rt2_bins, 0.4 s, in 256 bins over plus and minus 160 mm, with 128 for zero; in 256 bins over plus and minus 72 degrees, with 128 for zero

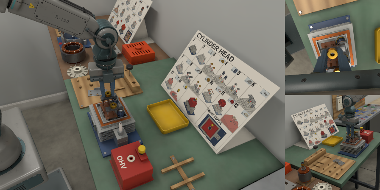R 450 -70 945, 0 0 -100, 95 -33 0, 22. Base. Camera 189 -606 1454, 46 59 -66, 81 -58 5

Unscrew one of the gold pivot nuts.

0 128 129 128 127 128 181 235 128 128 128
